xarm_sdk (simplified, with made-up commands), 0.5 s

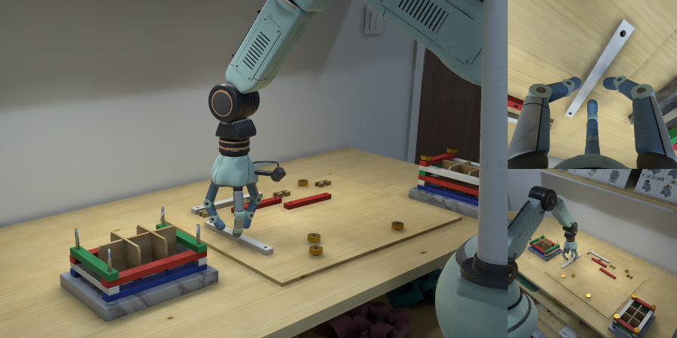R 525 104 40, -1 0 -100, 0 100 0, 39, tips 0 -28 147, 24 14 146, -24 14 146. Base. Camera -402 884 514, 71 -64 -28, -66 -75 1
arm.set_servo_cartesian([525.3, 104.1, 40.4, -179.8, -0.5, -180.0])
arm.set_gripper_position(234)
arm.move_thumb(0.0, -27.9, 146.8)
arm.move_index(23.6, 13.7, 146.3)
arm.move_middle(-23.8, 13.8, 146.4)
base.move(0.0, 0.0, 0.0)

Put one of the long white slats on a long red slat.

arm.set_servo_cartesian([527.4, 105.0, 28.7, -179.9, 0.0, -180.4])
arm.set_gripper_position(240)
arm.move_thumb(0.0, -28.5, 146.7)
arm.move_index(23.8, 14.4, 146.4)
arm.move_middle(-24.1, 13.8, 146.5)
base.move(0.0, 0.1, 0.0)
